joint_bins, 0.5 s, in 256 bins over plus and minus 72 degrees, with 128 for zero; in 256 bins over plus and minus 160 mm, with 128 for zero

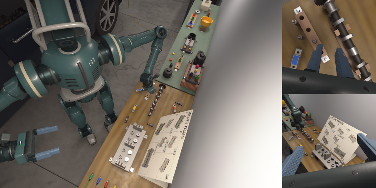R joints 10 72 9 118 -36 61 -77, 379 -218 1251, 20 96 -17, 92 -12 38, 110. L joints 28 93 -68 138 46 -80 -40, 232 419 915, 2 38 -93, 99 -14 -3, 27. Torso joints 479. Base. Camera 687 -89 1903, -40 36 -84, 55 83 9

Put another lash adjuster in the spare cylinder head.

128 128 128 128 128 128 128 255 120 128 119 126 115 131 151 61 128 128 128 128
